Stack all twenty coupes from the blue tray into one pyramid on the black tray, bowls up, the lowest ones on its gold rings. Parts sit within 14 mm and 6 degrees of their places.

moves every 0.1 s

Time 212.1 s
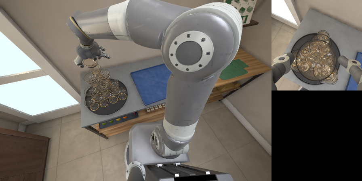C556 R428603374468587536574500567097t500439676i530616664m500559678r470613665e528523291

R500474500t500498500m500502500r500509494
R503469497i500504496r500507495
R507465493i500503498
R512461487r500502498
R517459481
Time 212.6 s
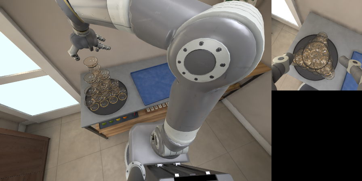C556 R431586371467587536574500567100t500437676i530625657m500560678r470623658e530521283

R520460478r500502498
R521462478
R519467480r500503497
R516472483
R512479489
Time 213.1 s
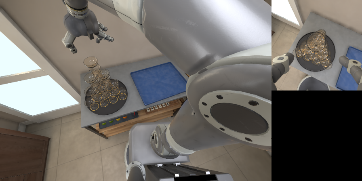C556 R441566360467587537574500567100t500437676i530625657m500560678r470622659e532520265

R508486493
R504493497
hold
hold
hold
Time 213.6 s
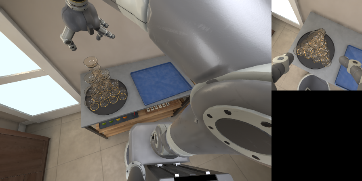C556 R443562358467587536574500567100t500437676i530625657m500560678r470622659e532520263

hold
hold
hold
hold
hold
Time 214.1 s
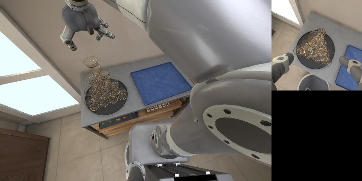C556 R443562358467587536574500567100t500437676i530625657m500560678r470622659e532520263

hold
hold
hold
hold
hold
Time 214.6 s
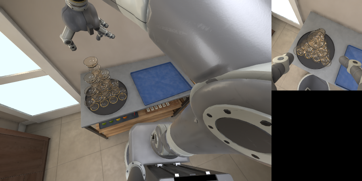C556 R443562359468587536574500567100t500437676i530625657m500560678r470622659e532520263

done
